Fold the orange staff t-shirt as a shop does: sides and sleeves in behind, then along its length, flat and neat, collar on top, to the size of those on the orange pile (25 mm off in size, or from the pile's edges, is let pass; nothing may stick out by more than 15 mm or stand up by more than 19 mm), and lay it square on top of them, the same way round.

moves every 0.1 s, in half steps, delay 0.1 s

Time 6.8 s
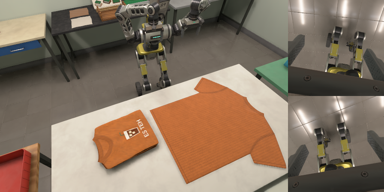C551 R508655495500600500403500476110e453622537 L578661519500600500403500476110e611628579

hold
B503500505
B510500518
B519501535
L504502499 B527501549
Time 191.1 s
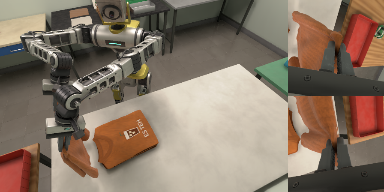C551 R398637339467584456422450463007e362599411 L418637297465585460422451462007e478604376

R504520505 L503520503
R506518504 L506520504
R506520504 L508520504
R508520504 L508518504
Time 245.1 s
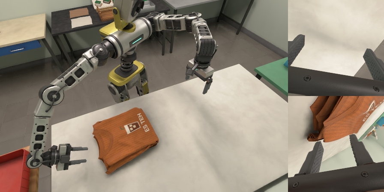C551 R415703313578557525515443581050e390629355 L556647378503600499447503585110e559602450

R516514484525526510500
R516514486525524510500
R514516487523524511500
R514514487522524509500
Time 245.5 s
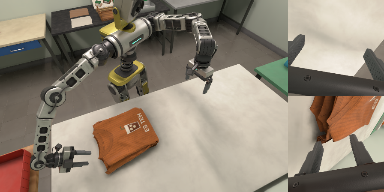C551 R418706310578559522534431564050e392631354 L556647378503600499447503585110e559602450

R513514487522522509500
R513514489522522509500
R513514489520522508500
R511514490519520506500
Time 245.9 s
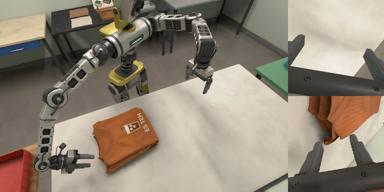C551 R422709307577561518550424542050e394632353 L556647378503600499447503585110e559602450

R509514490517518507500
R510512492517516507500
R510510492515516507500
R508510493515516506500
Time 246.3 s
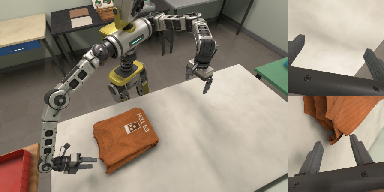C551 R424712305576563516558423524050e396633352 L556647378503600499447503585110e559602450

R506508494513514506500
R506508494510510505500
R505504496505506502500
hold
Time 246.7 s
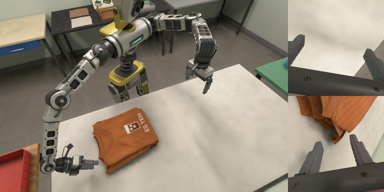C551 R425714304575564514563423512050e397634351 L556647378503600499447503585110e559602450

hold
R502500499499498504500
R506500498498496511500
R509500495494494515500
